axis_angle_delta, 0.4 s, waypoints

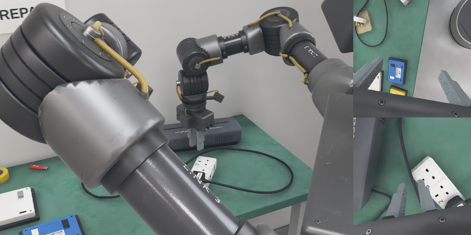R 489 -503 80, -2 -5 -100, -91 42 0, 22. L 510 -80 289, 10 -29 -95, -62 73 -29, 103. Camera 119 514 735, 35 -82 -46, -93 -38 -3

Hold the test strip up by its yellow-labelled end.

right position: -2.5 5.1 -0.1; rotation: -0.22 0.03 0.97 18.6; gripper: 7.0
left position: -1.0 -2.2 -2.7; rotation: -0.49 0.22 0.84 28.2; gripper: 5.6
